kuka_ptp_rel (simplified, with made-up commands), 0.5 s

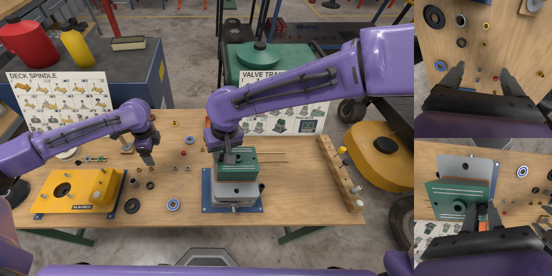R joints 144 6 41 112 -21 -57 57, 412 -38 237, 0 0 -100, -29 96 0, 23. L joints 79 53 90 105 -68 -100 -5, 487 212 132, 0 0 -100, 100 2 0, 80. Torso joints 809. Base. Camera 124 0 716, 60 1 -80, 1 -100 0

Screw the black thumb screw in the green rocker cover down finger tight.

R: PTP_REL {A1 2.81, A2 -3.86, A3 -2.98, A4 -0.21, A5 6.80, A6 2.29, A7 12.04}
R: GRIP(0.4)
L: PTP_REL {A1 0.01, A2 -0.12, A3 -0.02, A4 -0.11, A5 0.02, A6 -0.04, A7 0.04}
